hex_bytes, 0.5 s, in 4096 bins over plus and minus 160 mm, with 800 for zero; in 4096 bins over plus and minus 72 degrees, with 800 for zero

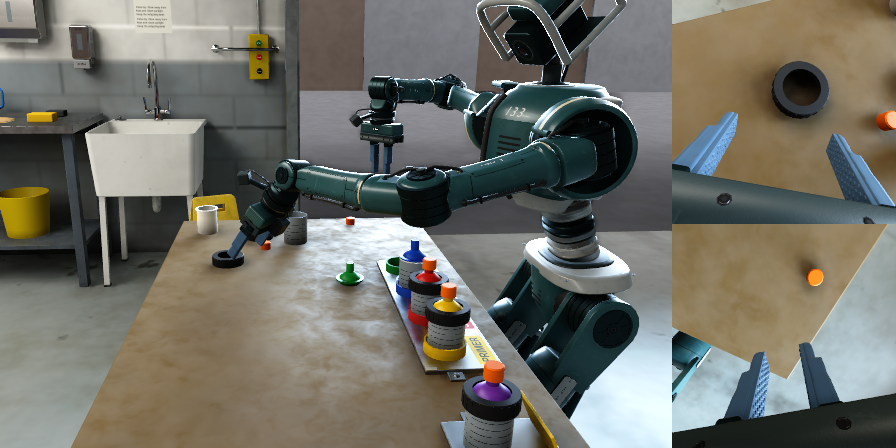R 123 334 1611, 0 100 -2, -72 1 69, 30. L -185 431 1253, -51 81 30, 50 -1 87, 85. Base. Camera 490, 0 29 96, 100 -1 0

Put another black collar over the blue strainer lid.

5C6A817E680980389EBA8A31903A737F08887FC39B800800800
